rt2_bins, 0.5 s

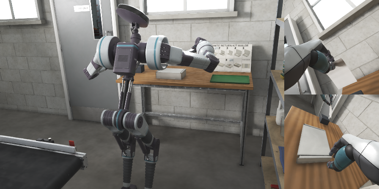R 901 -207 964, 4 8 -100, 50 86 9, 25, tips 21 35 153, 30 80 155, 6 81 154. L 982 371 1057, 86 3 -50, -50 -3 -86, 0, tips 22 -49 153, 30 -65 155, 6 -66 155. Base. Camera -1572 -764 1519, 87 38 -33, 38 -92 -5

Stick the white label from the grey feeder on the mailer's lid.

0 128 128 128 128 128 128 203 128 128 128 128 128 128 128 128 128 104 45 126 128 128 122 255 128 128 128 128 128 128 128 128 128 128 128 128
